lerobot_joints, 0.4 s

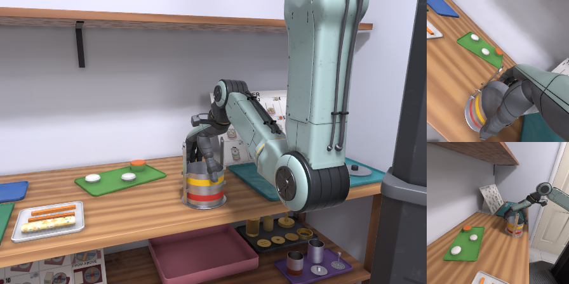R joints 33 -9 123 6 -78 -10, 451 -197 98, -1 -1 -100, 92 -38 0, 115, tips 20 -16 147, 27 133 145, 5 129 148, -17 129 144. Torso joints 767. Base. Camera -114 542 433, 56 -79 -26, -82 -58 1
{"j1.pos": 33.2, "j2.pos": -8.8, "j3.pos": 122.9, "j4.pos": 5.9, "j5.pos": -77.8, "j6.pos": -10.5, "grip.pos": 100, "thumb_x.pos": 20.3, "thumb_y.pos": -15.7, "thumb_z.pos": 146.6, "index_x.pos": 27.1, "index_y.pos": 133.3, "index_z.pos": 144.8, "middle_x.pos": 5.1, "middle_y.pos": 128.8, "middle_z.pos": 148.1, "ring_x.pos": -16.5, "ring_y.pos": 128.5, "ring_z.pos": 144.1, "t1.pos": 767.4, "forward.pos": 0.0, "left.pos": 0.0, "turn_left.pos": 0.0}

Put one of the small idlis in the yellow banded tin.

{"j1.pos": 33.3, "j2.pos": -8.3, "j3.pos": 124.5, "j4.pos": 5.9, "j5.pos": -79.9, "j6.pos": -10.3, "grip.pos": 100, "thumb_x.pos": 19.5, "thumb_y.pos": -15.2, "thumb_z.pos": 146.4, "index_x.pos": 27.0, "index_y.pos": 128.6, "index_z.pos": 147.0, "middle_x.pos": 5.2, "middle_y.pos": 128.5, "middle_z.pos": 148.2, "ring_x.pos": -17.1, "ring_y.pos": 128.4, "ring_z.pos": 144.0, "t1.pos": 767.4, "forward.pos": 0.0, "left.pos": 0.0, "turn_left.pos": 0.0}
